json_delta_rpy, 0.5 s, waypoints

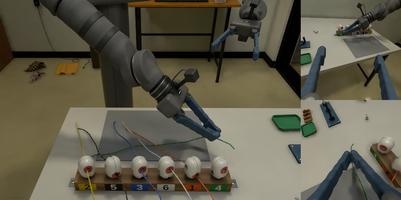R 703 137 71, 46 64 -61, 82 -58 0, 0. L 444 334 161, 68 -68 -27, -71 -71 0, 124. Camera 1130 -154 520, -79 23 -57, 28 96 0

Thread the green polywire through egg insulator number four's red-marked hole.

{"right": {"position": {"x": -25.6, "y": -34.1, "z": 30.0}, "rotation": {"roll": 1.5, "pitch": -1.1, "yaw": -22.4}}, "left": {"position": {"x": -0.5, "y": -0.3, "z": 0.7}, "rotation": {"roll": 0.4, "pitch": 0.3, "yaw": -0.1}}}
